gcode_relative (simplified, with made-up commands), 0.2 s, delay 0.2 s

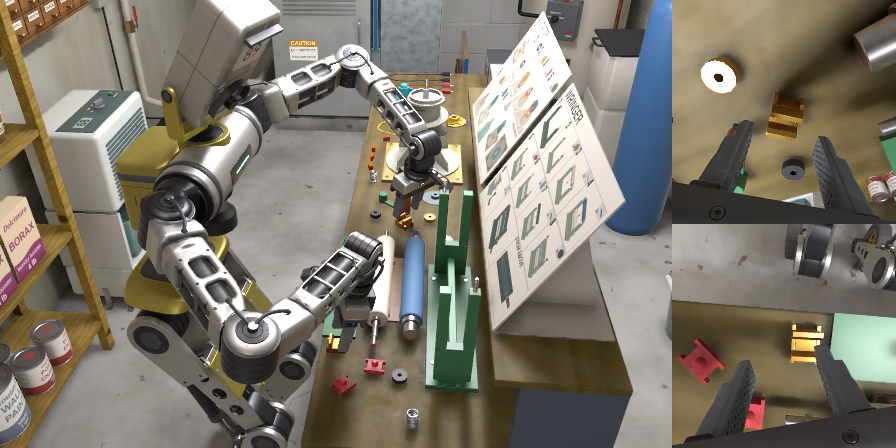R 340 -165 61, -21 -3 -98, -38 92 5, 52. L 410 308 56, -20 16 -97, -64 -77 0, 52. Base. Camera 551 -1046 949, -19 80 -57, 98 21 -3

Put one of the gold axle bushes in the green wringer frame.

T1 G91 G1 X-3.8 Y5.1 Z-2.0 A2.4 B-3.3 C21.6 S51.8
